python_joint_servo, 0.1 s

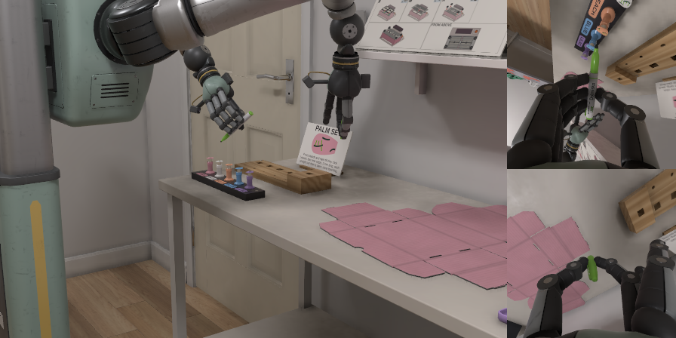R joints 114 38 -114 96 -73 18 87, 574 -211 182, 6 9 -99, 49 86 10, 5, tips 0 -12 144, 23 89 140, 0 10 145, -23 78 145. L joints 103 60 -113 123 -34 16 3, 468 83 170, 7 -71 -70, 91 33 -25, 6, tips 0 13 144, 23 -11 146, 0 -11 146, -23 -11 146. Torso joints 685. Base. Camera -445 -1340 448, 55 80 -23, 83 -56 -1
right.servo_j([1.993, 0.666, -1.988, 1.681, -1.278, 0.308, 1.527])
right.gripper.move(0.005)
right.move_thumb(0.000, -0.012, 0.144)
right.move_index(0.023, 0.089, 0.140)
right.move_middle(0.000, 0.010, 0.145)
right.move_ring(-0.023, 0.078, 0.145)
left.servo_j([1.796, 1.050, -1.964, 2.146, -0.587, 0.271, 0.054])
left.gripper.move(0.006)
left.move_thumb(0.000, 0.013, 0.144)
left.move_index(0.023, -0.011, 0.146)
left.move_middle(0.000, -0.011, 0.146)
left.move_ring(-0.023, -0.011, 0.146)
torso.move(0.685)
base.move(0.000, 0.000, 0.000)

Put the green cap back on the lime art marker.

right.servo_j([1.994, 0.667, -1.988, 1.682, -1.278, 0.308, 1.528])
right.gripper.move(0.000)
right.move_thumb(0.000, 0.017, 0.126)
right.move_index(0.023, 0.090, 0.139)
right.move_middle(0.000, -0.036, 0.106)
left.servo_j([1.724, 1.032, -1.931, 2.081, -0.522, 0.333, 0.291])
left.gripper.move(0.000)
left.move_thumb(0.000, -0.017, 0.127)
left.move_index(0.023, 0.007, 0.137)
left.move_middle(0.000, 0.009, 0.136)
left.move_ring(-0.023, 0.009, 0.137)
